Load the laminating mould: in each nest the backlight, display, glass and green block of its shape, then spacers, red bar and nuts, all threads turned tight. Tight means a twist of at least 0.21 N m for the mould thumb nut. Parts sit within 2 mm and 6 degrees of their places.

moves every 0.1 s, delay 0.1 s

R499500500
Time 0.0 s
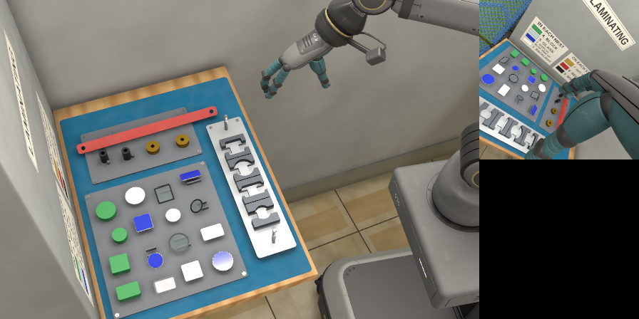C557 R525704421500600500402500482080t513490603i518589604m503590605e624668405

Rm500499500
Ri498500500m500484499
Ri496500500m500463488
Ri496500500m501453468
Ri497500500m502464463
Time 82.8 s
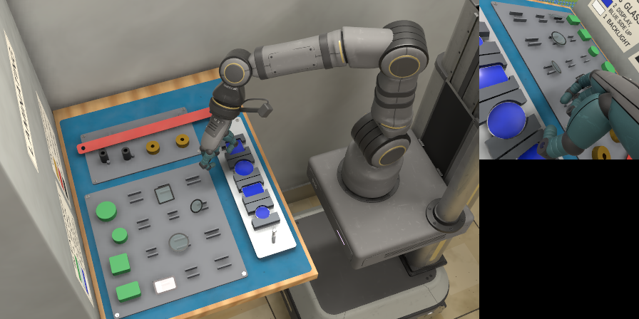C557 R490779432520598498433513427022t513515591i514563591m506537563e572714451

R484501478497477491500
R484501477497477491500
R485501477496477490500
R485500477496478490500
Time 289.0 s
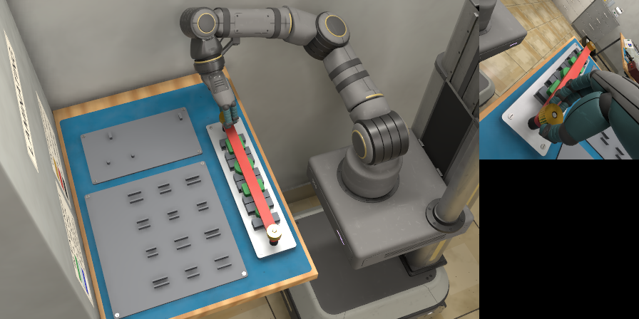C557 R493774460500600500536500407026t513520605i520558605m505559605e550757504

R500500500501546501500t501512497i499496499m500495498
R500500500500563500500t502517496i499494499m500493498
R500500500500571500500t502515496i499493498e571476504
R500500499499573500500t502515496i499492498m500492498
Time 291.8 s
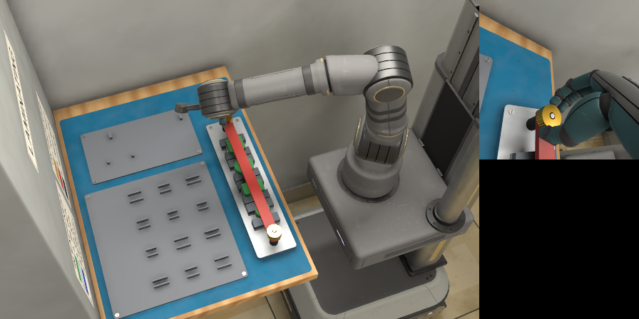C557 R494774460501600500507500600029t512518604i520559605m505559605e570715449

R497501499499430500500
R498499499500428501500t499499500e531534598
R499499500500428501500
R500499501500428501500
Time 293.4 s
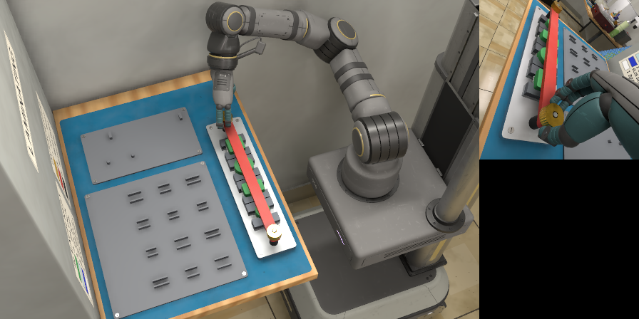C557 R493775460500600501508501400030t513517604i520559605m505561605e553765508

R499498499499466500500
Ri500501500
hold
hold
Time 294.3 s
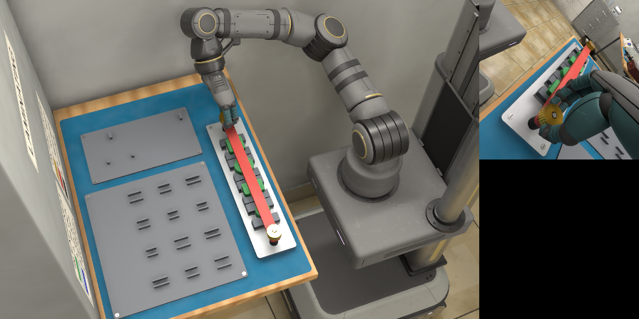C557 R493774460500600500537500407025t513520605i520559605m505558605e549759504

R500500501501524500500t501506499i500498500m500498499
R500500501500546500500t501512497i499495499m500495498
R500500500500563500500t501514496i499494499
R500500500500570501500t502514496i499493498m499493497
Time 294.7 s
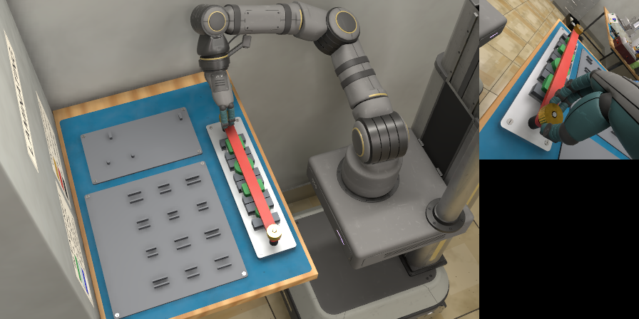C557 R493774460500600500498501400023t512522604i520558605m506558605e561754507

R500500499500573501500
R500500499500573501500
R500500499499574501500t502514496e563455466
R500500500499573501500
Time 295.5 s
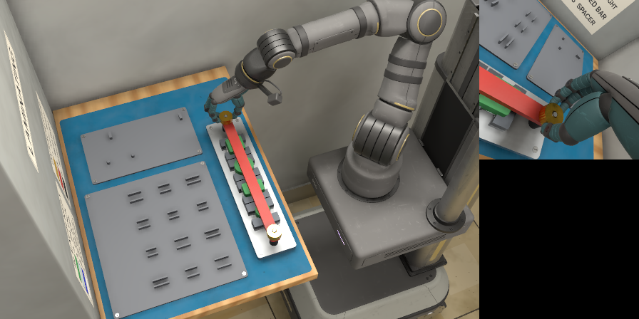C557 R493774460501600500401501510023t512522604i520558605m505557604e593727485

R498501500500574501500e465477472
R498500500501574501500e456477465
R498500500501574501500
R499500501502574501500
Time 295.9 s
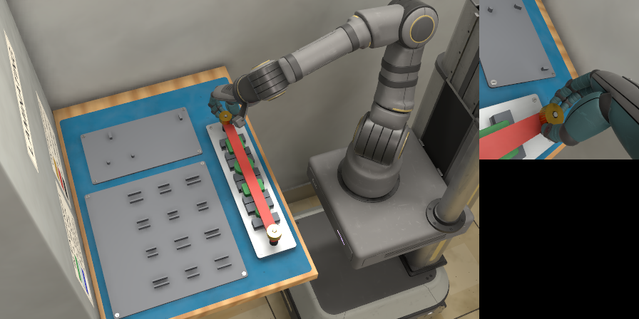C557 R493775460501600499440501580023t511522604i520557604m505557604e581719474

R499500501502574501500
R499499501501574500500
R499499500501574500500t504516496m500495499e451510399
R499499500500570501500t503512497i499496499m500497499
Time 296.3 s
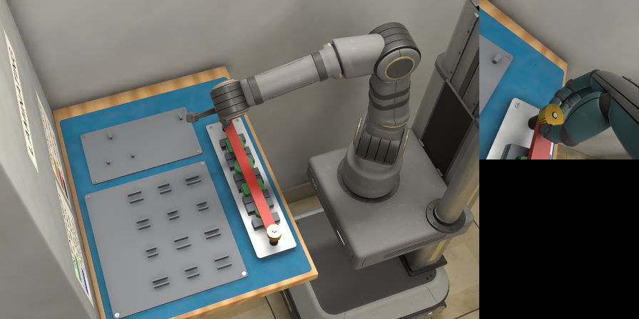C557 R493774460500600500519500598023t512521604i520557604m505556604e568715443

R498500500500550501500t501504499i500499500m500499500
R498500500500528500500t499500500i500501500m500501500
Rt500499500i500501500m500501500
R499500500499499500500t501499500i500502500m500501500
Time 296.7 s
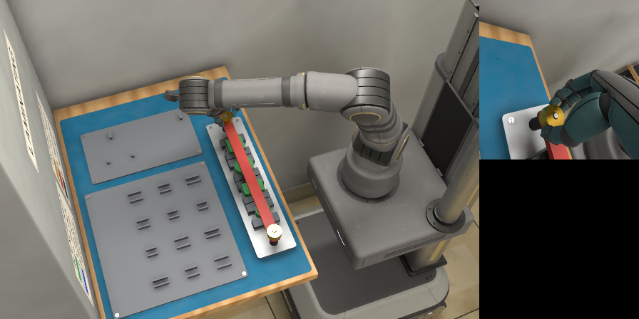C557 R493775460500600501559499581026t510519604i520558604m505558604e557721430

R500499500499477500500
R501498500499454500500
R501499500500437500500t501500500i500499500m500500499
R500501500500429499500i500499500e545489605
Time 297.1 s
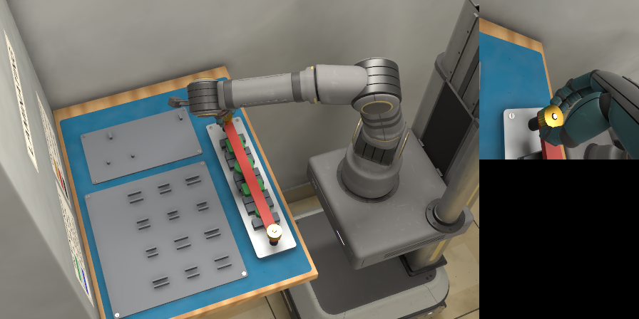C557 R493774460500600500525500597028t512518604i520559605m505558604e567716441

R498503499500427499500
R497501499499426500500t500501500e536521605
R499499499499426501500
R500499500500427501500
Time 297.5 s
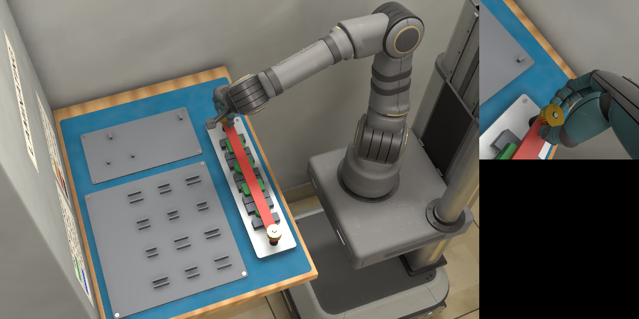C557 R493775460501600499445501583027t513519604i520559605m505558604e579720476

R500499500500427501500t498500500
R500499500500427501500
R500499501500427501500
R499499501500427501500
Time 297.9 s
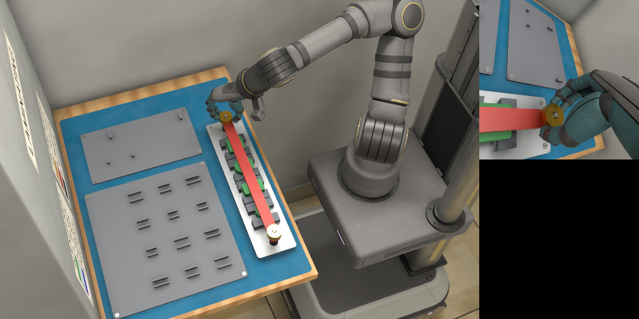C557 R493774460501600500401501515027t511519604i520559605m505559604e585739500

R499500501500427500500m500499501
R499500501500427500500
R499501500500426500500m500499500
R499500500500426500500i500498499e444543508
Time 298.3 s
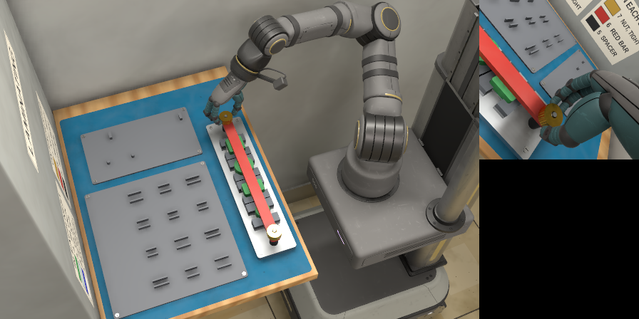C557 R493774460500600500422500438027t511519604i520559605m505558605e575760512

R499501500500426500500
R499501500500426500500e440516489
R499501500500426500500e448491481
R499500500500430500500e456473475
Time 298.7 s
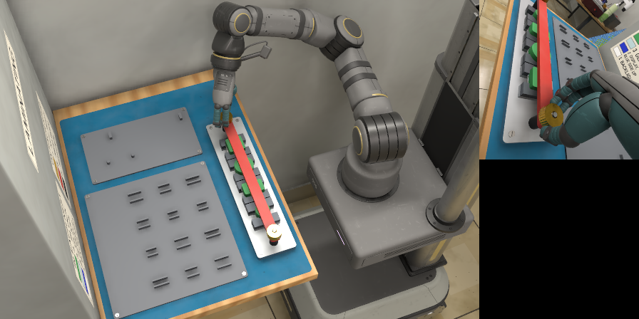C557 R493775460500600500494500400027t511519604i520559604m505558604e555766510

R500499500499450500500e473473480
R500498500499472500500
hold
Ri500498500
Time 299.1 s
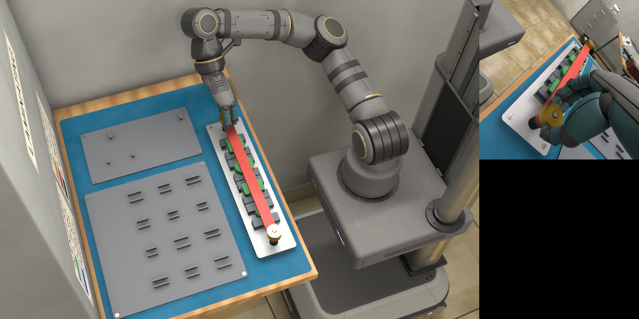C557 R493775460500600500537499407027t511519604i520558604m505559604e548760504

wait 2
Rt502505500i500503501m501502501
R499500501500501500500t502511500e504494500
Rt502506499i499499500m500498500e506490499
R500500500500505500500t503519494i499490498m500491497
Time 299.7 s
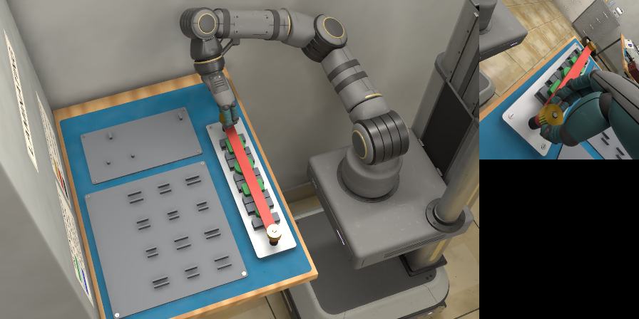C557 R493775461500600500537500407026t512522605i520560605m505560605e549758504

R500500499501524500500t504530487i498484496m499484494
R500500499501546500500t505532485i498483495m499483493
R501499499500562501500t505534484i498482494m499482493
R501500499500568501500
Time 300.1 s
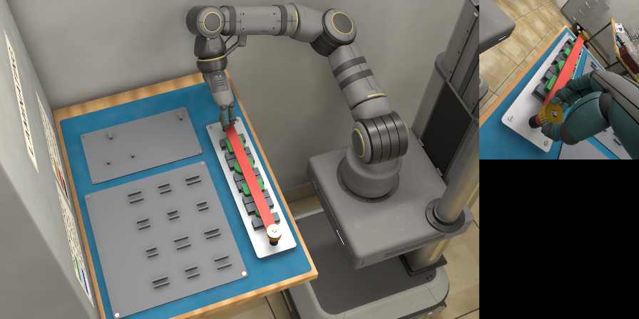C557 R493775461500600501508501400021t512524604i520558605m504557604e561754507

R500500499499562501500
R500500499499553500500e552476491
R499500499499545500500
R499500499500542500500
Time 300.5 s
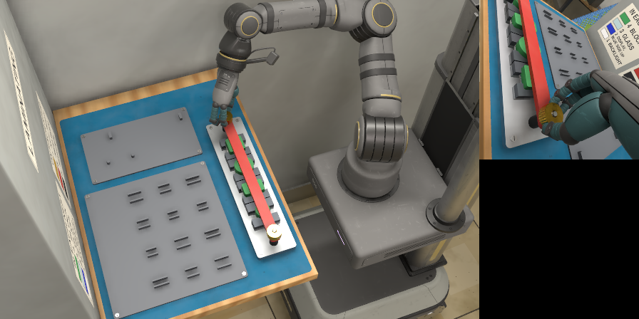C557 R493775461500600500443500418021t511523604i521557605m504557605e580746505

R499500499500541500500
R499500499500541500500e529472473
R499500499500541500500
R499500499500541500500
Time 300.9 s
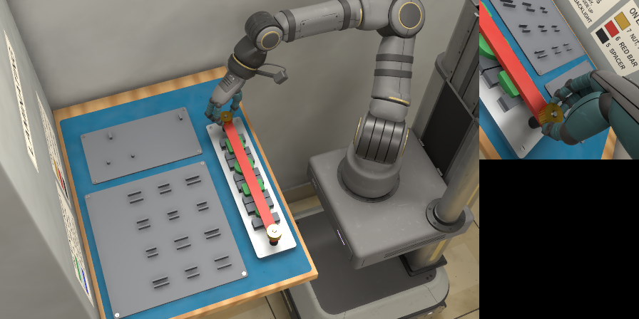C557 R493774461500600500412500452021t511523604i521557605m504557605e590736497

R499501499500540500500e516470463
R498501499500540500500e508477470
R498501499500540500500e500483478
R498501500500541500500e493488485
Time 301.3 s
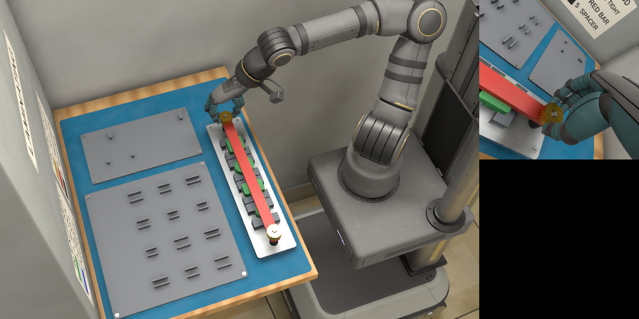C557 R493774460500600500400500496021t511523604i521557605m504556605e594728486

R498501500500541500500e487489489
R498501500500542500500e481490491
R498500500500542500500e476490492
R498500500500542500500t508534483e472489489
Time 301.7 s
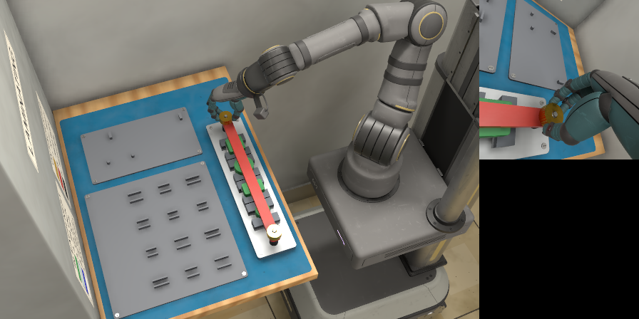C557 R493775460500600500409500541021t509523604i521557605m504557605e589725483

R498500501501541500500
R498500501501541500500
R499500501501542500500
R499500501500542500500t512535483e475484461
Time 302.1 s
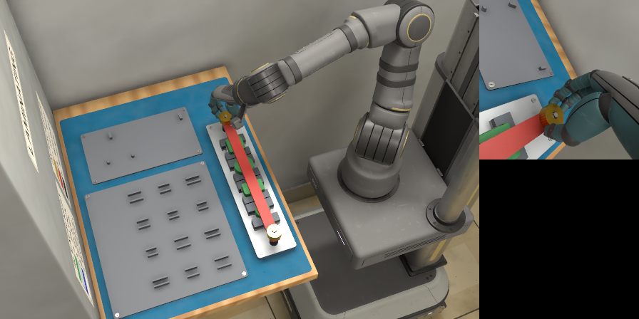C557 R493775460500600500437500577020t507523604i521556604m504557605e581719474

R499500502500542500500
R500499502500540500500
R500499502500533500500
R500499502500525500500t515535483
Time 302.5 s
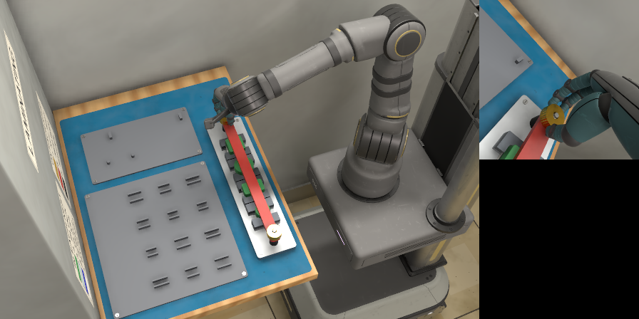C557 R493775460499600500477500597019t505524603i521555604m504557605e574715460

R500499501500519500500
R501499501500516499500t518534483i496486495
R500500501500497500500
Rt519535482
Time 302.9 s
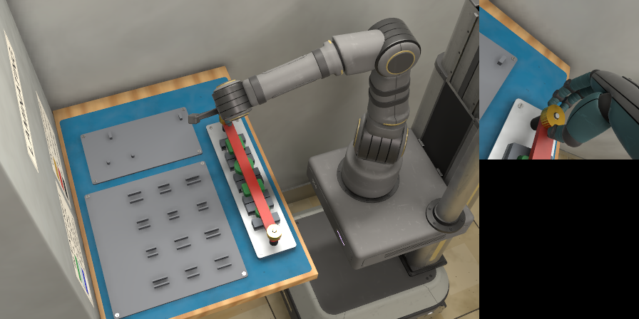C557 R492775460499600500497500600019t504524603i521554604m505557605e571715453

hold
Rt519535482i496485494
hold
R499500500500500500500
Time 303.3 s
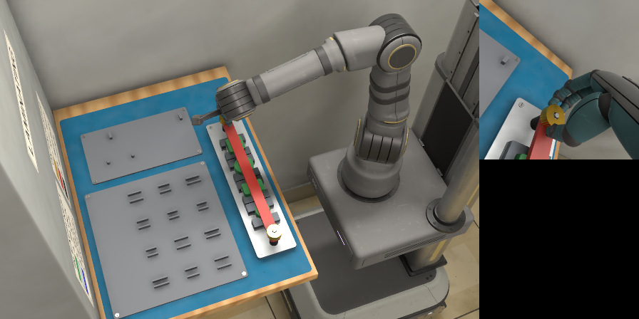C557 R493775460499600500488500599019t505524603i520555604m504557605e572715458

Rt520535481
hold
hold
R499500500500500500500
hold
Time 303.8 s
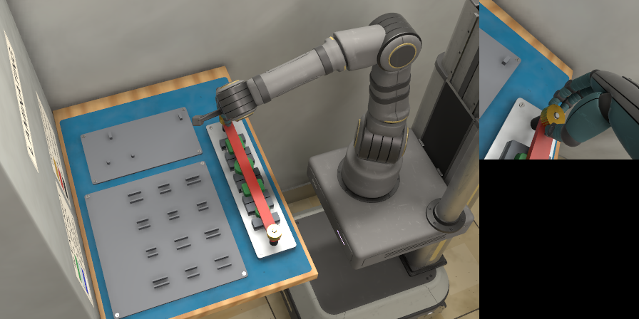C557 R493775460498600500487499599020t508524603i520555604m504557605e573715458

hold
hold
R499500501499498499500t514531486i497486495m500485494
R500500501499493499500t508514497i499494499m500493498
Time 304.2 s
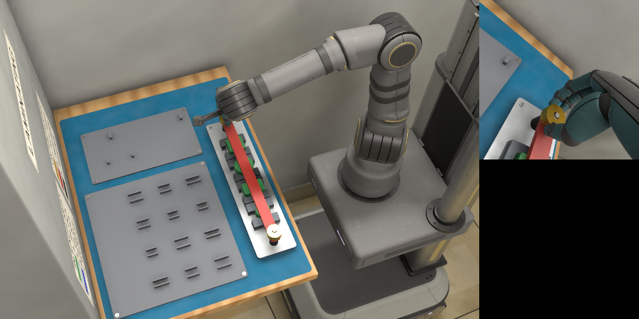C557 R493775460498600500486499599020t508523604i520555605m504557605e573715459

R500500501500491499500t500499500i500501500m501500500
R500500501500491499500i500501500m500501500
R500500501500493500500t500499500i500502500m500502500
R499500501500492500500t500499500i500502500m500503500
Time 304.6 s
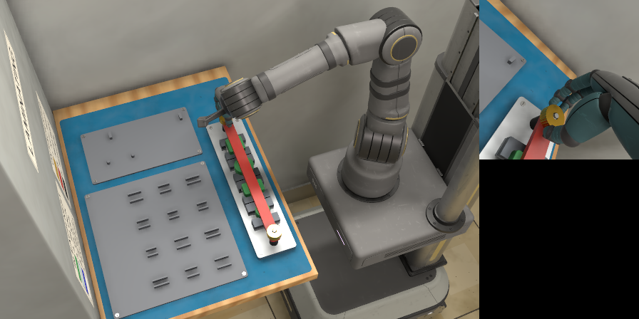C557 R493775460499600500476500597025t508520604i520557605m504559605e574716464

R500499501500478500500t500497499i500504500m500505500
R499498500500461500500t503493500i500507500m501506500e519517550
R500498500500447500500t504493500i500505500m501503500
R500497500500441500500t504497500i500502500m501500500
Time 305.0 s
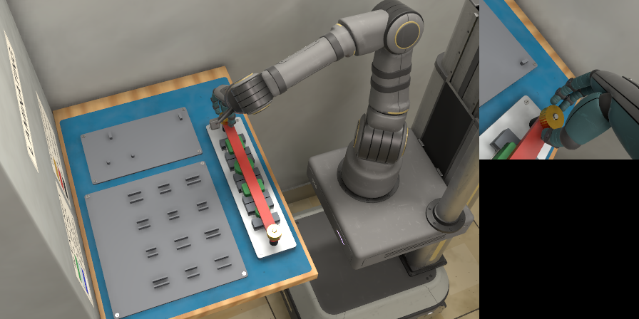C557 R493774460499600500444500583037t510515604i520563605m504565605e579720477

R500497500500439500500t502500500
R500497500501442500500e518547556
R499498500501458501500
R499499500501476501500
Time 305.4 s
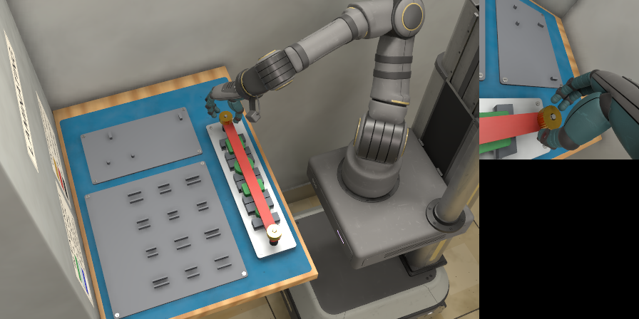C557 R493773460499600500406499533036t512514604i520563605m505563605e585734496

hold
hold
hold
hold
R499492500t501496500i500504500m500504500
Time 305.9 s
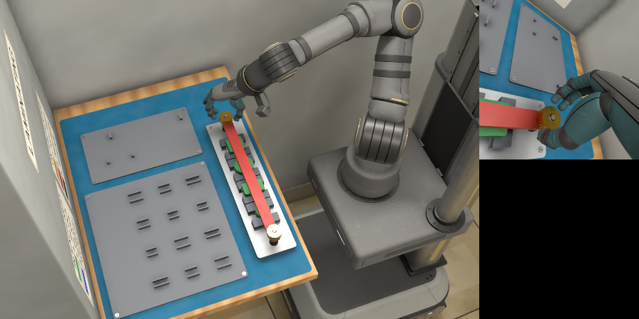C557 R493773460499600500403499525036t512515604i520563605m505563605e585736498

R500484499
R502472497499496499500
R505464495500492499500
R508460492500486499500
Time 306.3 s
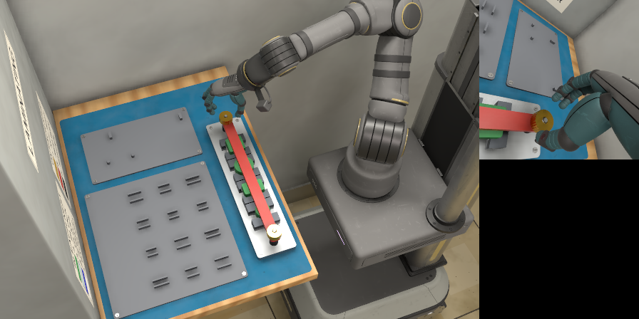C557 R493766459499600500402499522043t513511604i520567605m505567605e584736498

R510461489500483499500
R509468490500484499500
R507477492500488499500
R504487495500493499500
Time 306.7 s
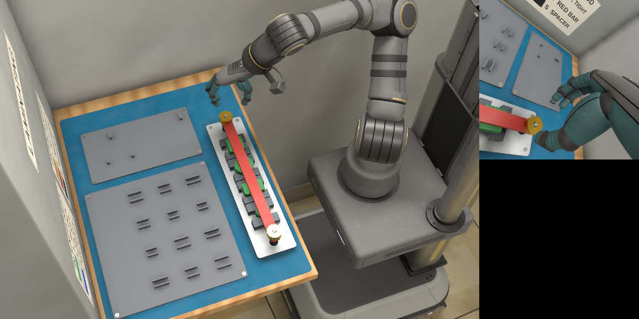C557 R497755456500600500400500505044t513511604i520567605m505567605e582738500

hold
hold
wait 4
R498500501
hold
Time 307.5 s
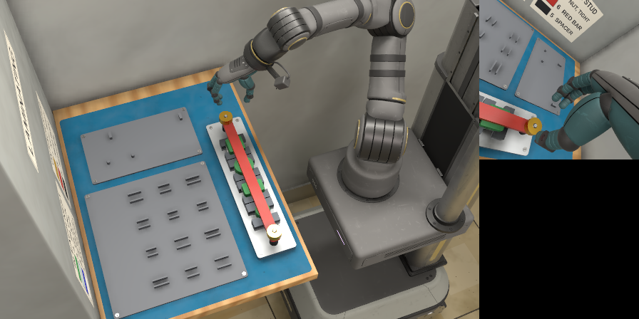C557 R497753456501600500400501502044t513511604i520567605m505567605e581738500

hold
hold
hold
hold
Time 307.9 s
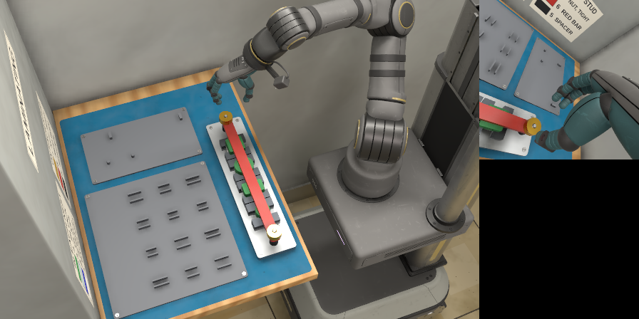C557 R497753456501600500400501502044t513511604i520567605m505567605e581738500

hold
hold
hold
hold
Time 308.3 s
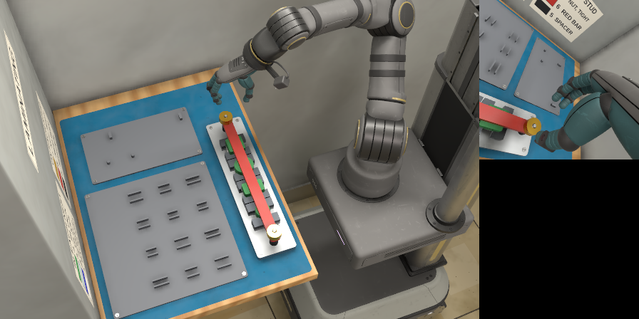C557 R497753456501600500400501502044t513511604i520567605m505567605e581738500

hold
hold
hold
hold
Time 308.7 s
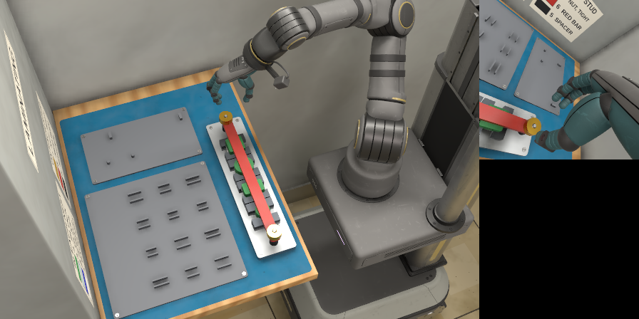C557 R497753456501600500400501502044t513511604i520567605m505567605e581738500

done
